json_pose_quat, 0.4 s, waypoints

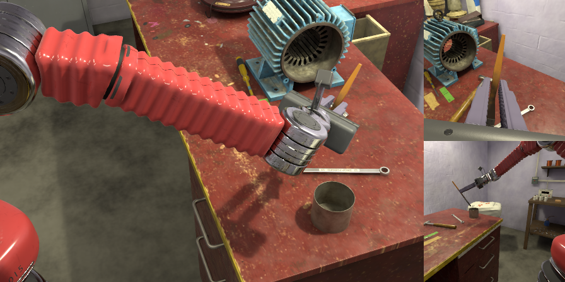R 620 582 223, 1 90 -43, 97 -10 -20, 16. Camera 771 -170 834, -36 63 -69, 89 46 -4
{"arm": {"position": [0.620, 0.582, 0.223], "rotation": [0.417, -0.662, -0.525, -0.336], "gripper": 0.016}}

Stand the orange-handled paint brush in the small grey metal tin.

{"arm": {"position": [0.651, 0.526, 0.237], "rotation": [0.541, -0.484, -0.545, -0.419], "gripper": 0.000}}
